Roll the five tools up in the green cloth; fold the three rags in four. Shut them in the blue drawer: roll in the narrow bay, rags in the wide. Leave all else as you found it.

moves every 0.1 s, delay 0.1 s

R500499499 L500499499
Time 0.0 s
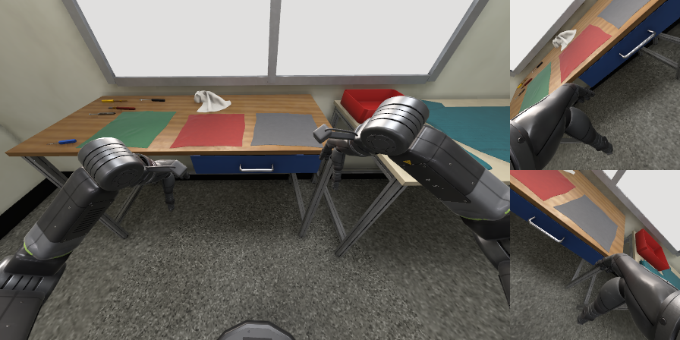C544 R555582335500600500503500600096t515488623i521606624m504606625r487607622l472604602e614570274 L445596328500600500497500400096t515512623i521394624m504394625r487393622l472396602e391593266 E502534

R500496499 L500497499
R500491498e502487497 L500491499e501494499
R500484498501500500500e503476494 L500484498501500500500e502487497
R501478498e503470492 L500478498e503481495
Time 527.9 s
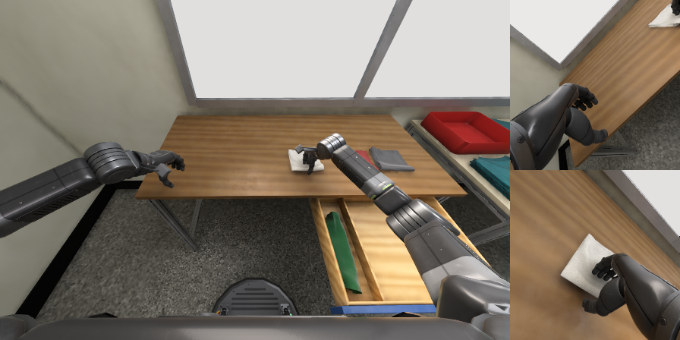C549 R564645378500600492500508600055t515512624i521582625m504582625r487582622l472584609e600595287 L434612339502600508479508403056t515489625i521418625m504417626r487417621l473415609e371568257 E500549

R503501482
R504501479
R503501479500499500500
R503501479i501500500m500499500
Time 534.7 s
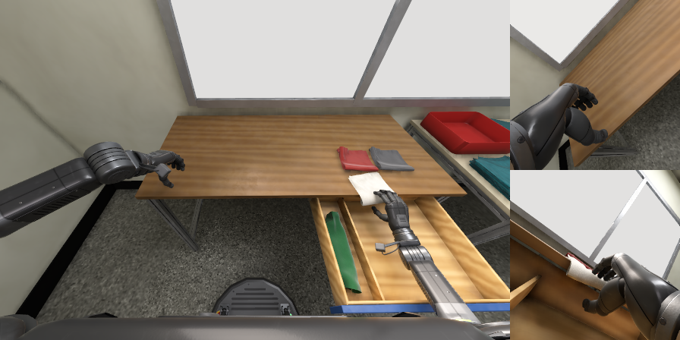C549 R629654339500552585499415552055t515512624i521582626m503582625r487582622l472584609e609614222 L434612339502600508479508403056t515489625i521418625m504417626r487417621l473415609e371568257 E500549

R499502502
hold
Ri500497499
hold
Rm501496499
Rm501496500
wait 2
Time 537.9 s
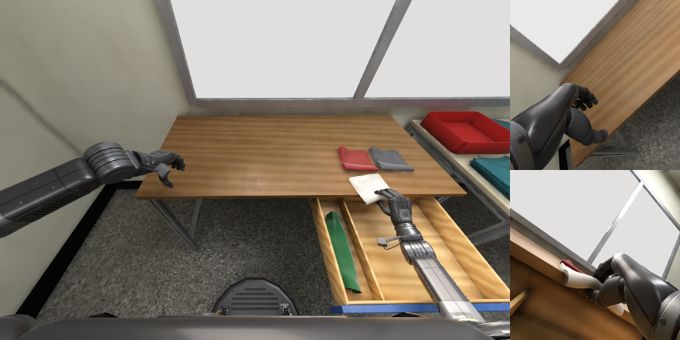C549 R629647342499551586500414551006t515534625i521557625m504554626r487552622l472551609e610613222 L434612339502600508479508403056t515489625i521418625m504417626r487417621l473415609e370568257 E500549

Rt500507499i500495500m500494499
Rt500507499i500494500m500493499l501499500
Rt500504499i500493499m500498498
Ri500492498r501498499
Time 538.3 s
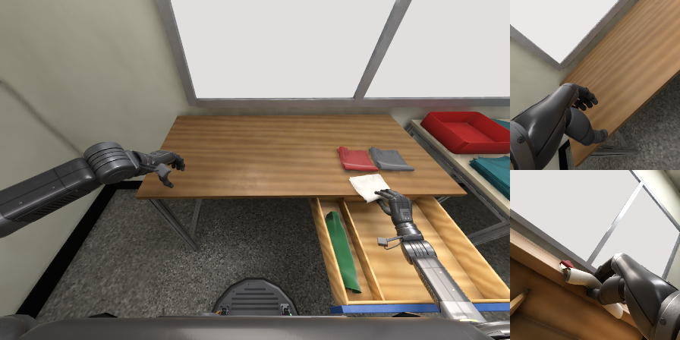C549 R629647342499551586500414551005t515533626i521554627m503552627r487549623l472549609e610613222 L434612339502600508479508403056t515489625i521418625m504417626r487417621l473415609e371568257 E500549

Rt501515496m501494497
Rt502523493i499490496m501491497
Rt503530489i498486494m501490496
hold
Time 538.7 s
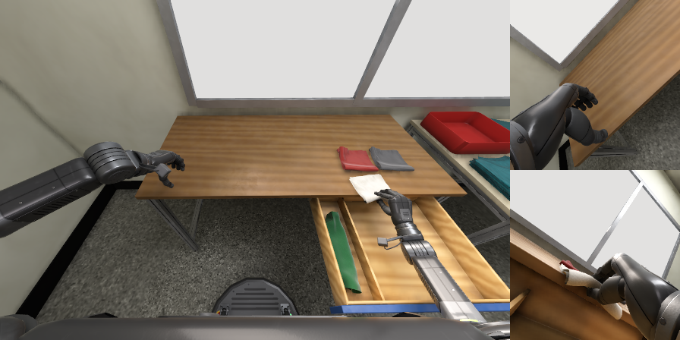C549 R629647342499550586500414550002t515535626i522552626m504552627r487549623l473549609e610613222 L434612339502600508479508403056t515489625i521418625m504417626r487417621l473415609e371568257 E500549

hold
hold
R500500499498500500500
R500497498497500500500
R500493497496500500500
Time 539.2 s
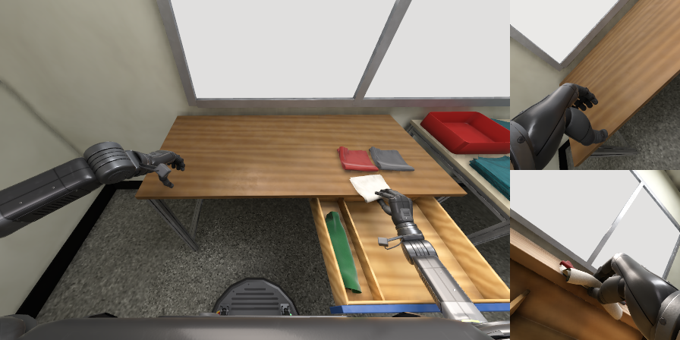C549 R629646341500551586499414551001t515536625i521552626m504552627r487549623l473549609e611612221 L434612339502600508479508403056t515489625i521418625m504417626r487417621l473415609e371568257 E500549

R500489496495501500500t503526490
R500486494493501500500
R500484492492501501500
R499485490492502501500
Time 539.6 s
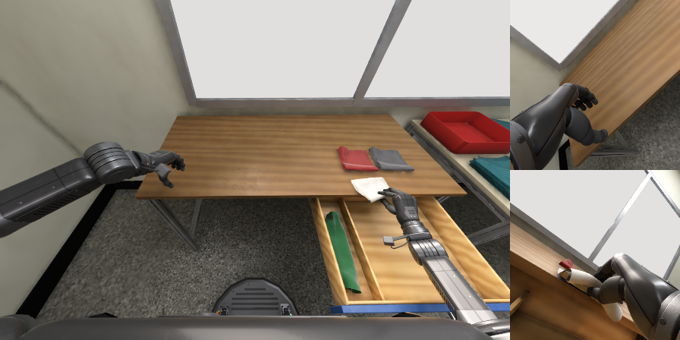C549 R629641338500560580501420560000t515537625i521552626m504552627r487548622l473549609e615607215 L434612339502600508479508403056t515489625i521418625m504417626r487417621l473415609e370568257 E500549

R498487489491502500500
R499490488491502500500
R500491487491502500500
R500494486491502500500
